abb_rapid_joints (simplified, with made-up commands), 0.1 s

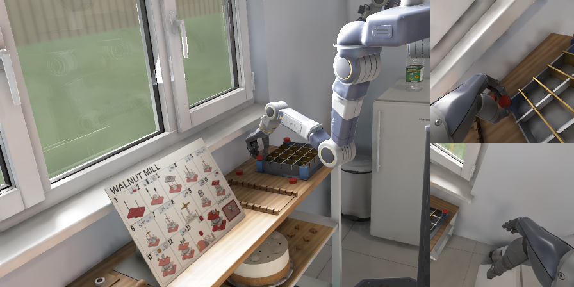R joints 74 84 -49 100 77 -96 18, 460 -374 422, 0 0 -100, 100 0 0, 96, tips 15 -12 123, 21 106 124, 4 106 125, -13 107 122, -28 104 102. L joints -12 20 4 83 -9 -68 13, 564 145 69, -1 -1 -100, -100 -8 1, 21, tips 15 -28 124, 23 -64 126, 5 -63 125, -10 -43 56, -22 -42 51. Torso joints 616. Base. Camera -590 1290 706, 74 -59 -33, -65 -75 -10
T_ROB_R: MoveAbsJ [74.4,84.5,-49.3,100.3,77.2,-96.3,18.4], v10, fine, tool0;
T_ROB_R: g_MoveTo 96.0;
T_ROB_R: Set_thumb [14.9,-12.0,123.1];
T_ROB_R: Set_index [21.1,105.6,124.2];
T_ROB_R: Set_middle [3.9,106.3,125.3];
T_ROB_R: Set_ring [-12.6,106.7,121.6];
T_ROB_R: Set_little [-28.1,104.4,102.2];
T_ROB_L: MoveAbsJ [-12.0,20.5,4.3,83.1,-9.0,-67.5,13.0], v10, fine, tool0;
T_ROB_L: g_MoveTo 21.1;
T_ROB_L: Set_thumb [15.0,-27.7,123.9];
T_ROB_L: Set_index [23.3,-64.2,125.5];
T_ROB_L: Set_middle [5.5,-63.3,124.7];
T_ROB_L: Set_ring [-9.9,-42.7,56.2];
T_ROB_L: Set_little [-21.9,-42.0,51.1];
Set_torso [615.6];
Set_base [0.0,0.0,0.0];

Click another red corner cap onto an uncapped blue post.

T_ROB_L: MoveAbsJ [-11.9,20.8,4.3,83.7,-8.9,-68.4,12.7], v40, fine, tool0;
T_ROB_L: g_MoveTo 6.5;
T_ROB_L: Set_thumb [17.0,-47.9,118.2];
T_ROB_L: Set_index [21.9,-53.9,122.5];
T_ROB_L: Set_middle [5.4,-54.5,121.1];
T_ROB_L: Set_ring [-10.0,-42.6,56.1];
T_ROB_L: Set_little [-21.5,-42.0,51.0];
Set_base [-0.1,0.1,0.0];
